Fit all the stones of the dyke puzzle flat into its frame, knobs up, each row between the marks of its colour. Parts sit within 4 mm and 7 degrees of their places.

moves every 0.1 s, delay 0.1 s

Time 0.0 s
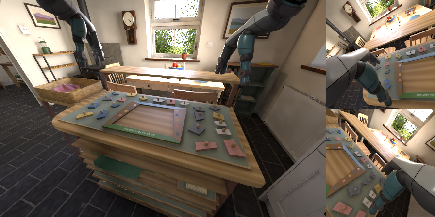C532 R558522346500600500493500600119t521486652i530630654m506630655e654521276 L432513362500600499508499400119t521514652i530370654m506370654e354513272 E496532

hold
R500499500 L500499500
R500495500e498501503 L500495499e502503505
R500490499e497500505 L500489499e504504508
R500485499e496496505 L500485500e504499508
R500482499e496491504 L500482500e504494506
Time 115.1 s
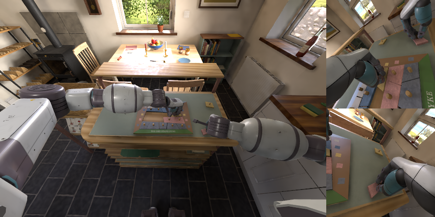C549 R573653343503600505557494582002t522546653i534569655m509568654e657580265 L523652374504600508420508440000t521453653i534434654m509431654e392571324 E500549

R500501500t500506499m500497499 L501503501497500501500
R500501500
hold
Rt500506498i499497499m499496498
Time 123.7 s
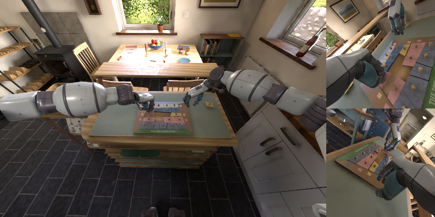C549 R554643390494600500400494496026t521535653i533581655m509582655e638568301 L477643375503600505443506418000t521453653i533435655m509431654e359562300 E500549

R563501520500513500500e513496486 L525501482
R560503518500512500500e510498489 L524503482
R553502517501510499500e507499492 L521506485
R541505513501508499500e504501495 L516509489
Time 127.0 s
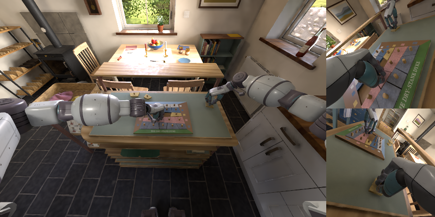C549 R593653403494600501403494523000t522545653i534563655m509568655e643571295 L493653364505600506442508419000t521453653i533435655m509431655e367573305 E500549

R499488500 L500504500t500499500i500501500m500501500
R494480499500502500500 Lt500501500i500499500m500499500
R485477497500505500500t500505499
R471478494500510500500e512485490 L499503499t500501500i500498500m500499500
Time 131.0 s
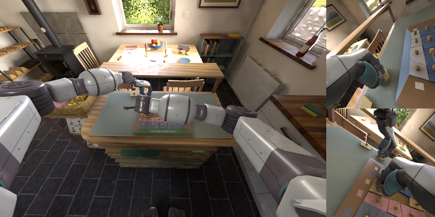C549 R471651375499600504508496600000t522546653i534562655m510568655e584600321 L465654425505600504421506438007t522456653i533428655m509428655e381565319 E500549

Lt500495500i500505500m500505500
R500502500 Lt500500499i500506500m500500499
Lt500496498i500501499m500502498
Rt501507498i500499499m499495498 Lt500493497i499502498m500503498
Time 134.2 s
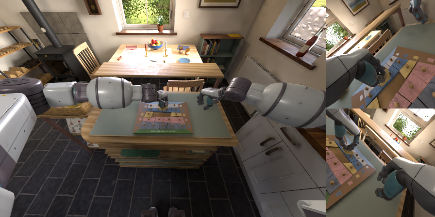C549 R567627372498600505464494593026t522535653i533581654m509582655e661562269 L500643382501600507464507407000t522452653i534432655m509431655e380562319 E500549

R535501499500495500500 L515510481500493500500
R520500500500497500500 L509510489500496501500
R509500500 L503507495e506503503
R504501500 L501505498e503500502
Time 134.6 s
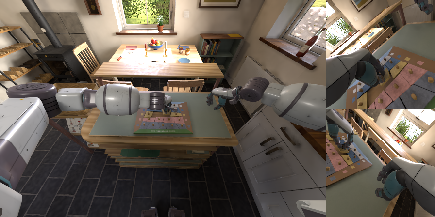C549 R580627372497600506458493590026t521535653i533581654m509582655e666556258 L506647375500600507473507404000t522452653i534432655m509431655e386569321 E500549

Le501499501
hold
hold
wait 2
L502502496509498507500
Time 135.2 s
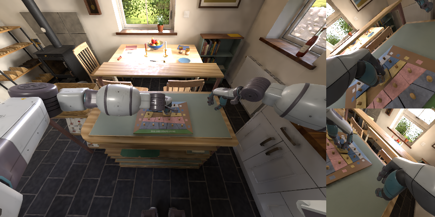C549 R581627371497600506458494590026t521535653i533581654m509582655e666556257 L506647375500600507472507404000t522452653i534432655m509431655e387569321 E500549

L504504493516497513500
L506505492515498512500e523508510
L503504496510499507500e515504506
L501503498
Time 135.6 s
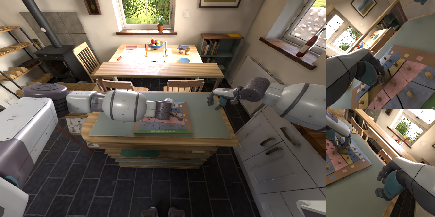C549 R581627371497600506458494590026t521535653i533581654m509582655e666556257 L507648373488597522473519405000t522452653i534432655m509431655e393572324 E500549

L500504497501500501500
L500501498
L501501498
L500503500497500498500
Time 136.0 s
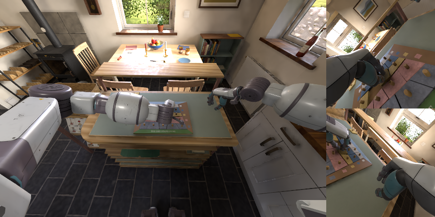C549 R581627372497600506458494590026t521535653i533581654m509582655e667556257 L508649373485595526473522406000t522452653i534432655m509431655e395573325 E500549

L499505503493500495500
L497505505489500493500
L497505506488500492500
L497504506490500493500
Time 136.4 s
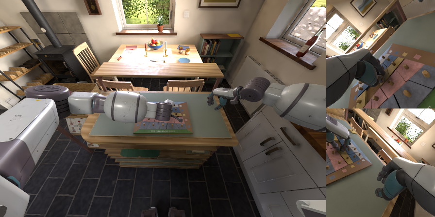C549 R581627372497600506458494590026t521535653i533581654m509582655e666556257 L507651373491598518474515405000t522452653i534432655m509431655e392573323 E500549

L498504505493500495500
L500502503497500497500e496497499
L500502501
hold
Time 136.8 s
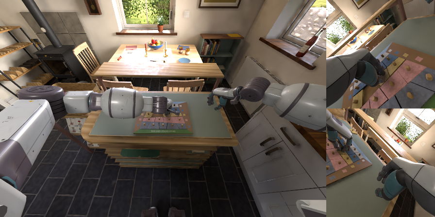C549 R581627372497600506458494590026t521535653i533581654m509582655e666556257 L507653375498600507475506403000t522452653i534432655m509431655e389572322 E500549

hold
L500503501t500496498i499501499m499502498
L500503500500500500500t500503499i500496500m500496499
L500503500t500511500i500489501m500490500
Lt500513500i501489500m500488500
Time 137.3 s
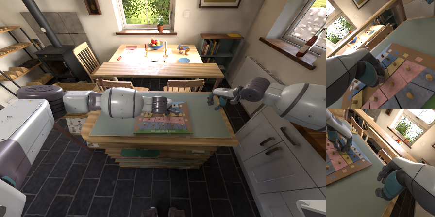C549 R581627372497600506458494590026t521535653i533581654m509582655e666556257 L507653375499600507475507403001t521452653i534431654m509430654e389572322 E500549

L500501501t500514501i500491500
L500500500t500512501
L500493499t500512501m500496501
L499487500t500509501m500496502
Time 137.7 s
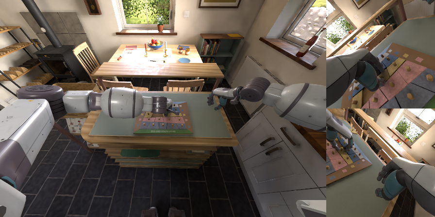C549 R581627372497600506458494590026t521535653i533581654m509582655e666556257 L507653375499600507475507403022t521463652i534419655m509421653e389572322 E500549

L495480504500497500500t500501500m500499501
L489480509500493500500t500496500e495488500
L479486518501487500500t500495500e494492499
L469495526501482499500e493498497
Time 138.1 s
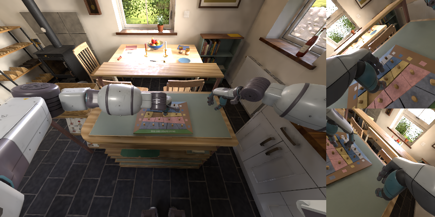C549 R581627372497600506458494590026t521535653i533581654m509582655e666556257 L505646376498600507479507402030t521469653i534419655m509418655e388569322 E500549

L460501533501477499500e493504495
L455500538502473499500e495503496
L453499540502472499500e498503498
L453501540502471499500e501504499
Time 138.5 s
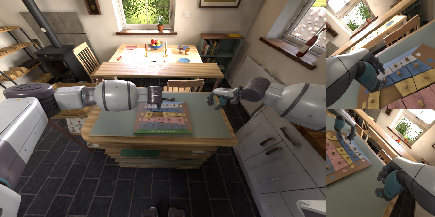C549 R581627372497600506458493590026t521535653i533581654m509582655e666556257 L489644389498600508511508401027t521466653i534419655m509418655e385569320 E500549

L453500540502471500500m500501500e504504501
L454498541502472500500e506502503
L453501540501472499500e508503504
L452501541502471499500e511503505
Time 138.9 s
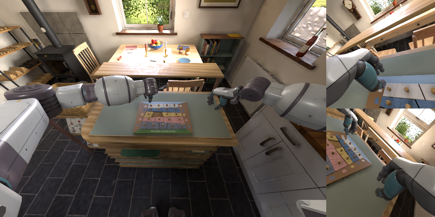C549 R581627372497600506458494590026t521535653i533581654m509582655e666556257 L469644406496600509550509414027t521466653i534419655m509419655e385570320 E500549

L452499541502471499500e514502507
L454500539502472499500e517503509
L458502536501475499500e518504510
L464502532501478499500e519503510
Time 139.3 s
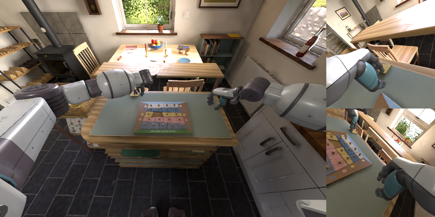C549 R581627372497600506458494590026t521535653i533581654m509582655e666556257 L449645422496600508580508441027t521466653i534419655m509419655e390572323 E500549

L475507522501484500500e517504507
L485510514501491501500
L493508507501496501500
L498504503
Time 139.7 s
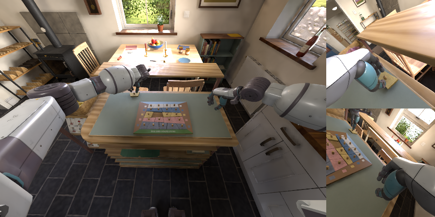C549 R581627372497600506458494590026t521535653i533581654m509582655e666556257 L438647431495600507592507462027t521466653i534419655m509419655e397573326 E500549

hold
L500501500501500500500
hold
hold
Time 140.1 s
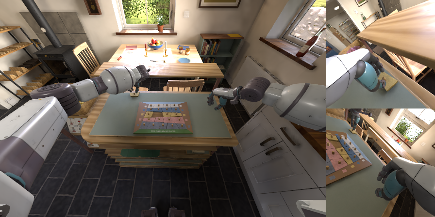C549 R581627372497600506458494590026t521535653i533581654m509582655e666556257 L437648432495600508593508463027t521466653i534419655m509419655e398574326 E500549

hold
L500505500t500498500i500502500m500502500
L500510500t500495500i500505500m500506500
L500513500i500505500
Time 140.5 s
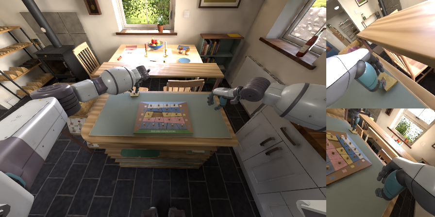C549 R581627372497600506458494590026t521535653i533581654m509582655e666556257 L437650432495600508593508463025t522465653i534420655m509420655e398574326 E500549

L499512501t500495500i500505500m500506500
L499509501t500496500i500505500m500506500
L500506500t500496500i500505500m500506500
Lt500496500i500506500m500506500
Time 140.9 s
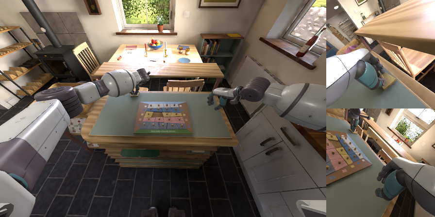C549 R581627372497600506458494590026t521535653i533581654m509582655e666556257 L437654432495600508593508463012t522459653i534426655m509428655e399577325 E500549

L500501500t500495500i500506500m500506500
Lt500495500i500506500m500505500
Lt500495500i500505500m500504499
Lt500497499i499502499m500502499
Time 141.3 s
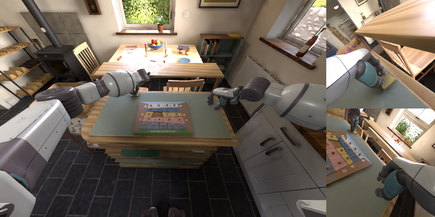C549 R581627372497600506458494590026t521535653i533581654m509582655e666556257 L437655432495600508593508463002t522455654i534432655m509434655e399577326 E500549

Lt500494498i499503498m500503498
hold
Lt500492498i499505499m500505498
L500499500
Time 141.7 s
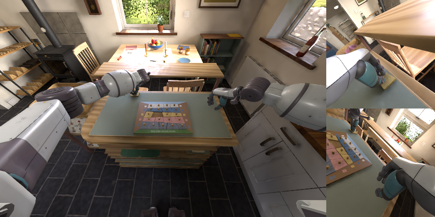C549 R581627372497600506458494590026t521535653i533581654m509582655e666556257 L437655432495600508593508463000t522454653i534433655m509434655e399577325 E500549

L500494500
L500488500
L502481498500503500500e492488500
L504478495499507501500t500495498i499503498m499503498
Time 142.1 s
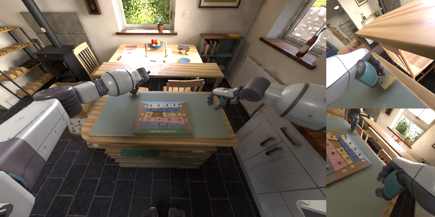C549 R581627372497600506458494590026t521535653i533581654m509582655e666556257 L437651432495599508593508463000t522454654i534433655m509435655e399576325 E500549

L507479491499513501500
L511485487499519501500i499503499
R500500500 L514491484499525501500m500503499
L516496482499529501500t500494498i499504499e470490485
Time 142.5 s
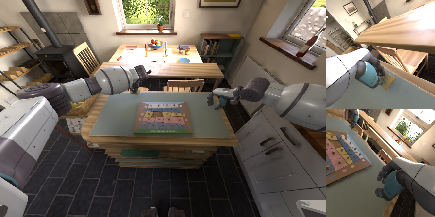C549 R581627372497600506458494590026t521535653i533581654m509582655e666556257 L441644429495599509582509444000t522454653i534433655m509436654e391571323 E500549

L517500481498530501500t500493498e471490484
L517500481498530501500e472492484
L517501481498530500500e474493484
L516501481498530500500e475493483
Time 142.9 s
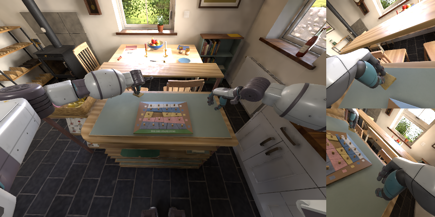C549 R581627372497600506458494590026t521535653i533581654m509582655e666556257 L448643421496600508551509414000t522454653i534433655m509436655e380568317 E500549

L516498482499530500500e477492484
L516500481499531500500e479492485
L517502481498531499500e481492487
L517499483498530499500e484490488
